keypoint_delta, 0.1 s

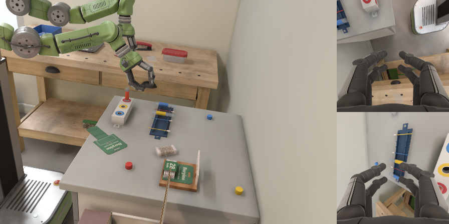R -31 523 1125, 65 74 -18, -76 65 -3, 28, tips 18 -22 146, 18 22 146, -18 22 146, -18 -22 147. L -158 502 1401, 6 99 -15, -93 11 35, 25, tips 18 21 147, 18 -20 147, -18 -20 147, -18 20 147. Base. Camera 679, 6 50 87, 99 -11 0

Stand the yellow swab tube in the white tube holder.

R526514490489516526497498490t500500500i500500500m500500500r500500500 L500500500496500502504499499t500500500i500500500m500500500r500500500 B500500500
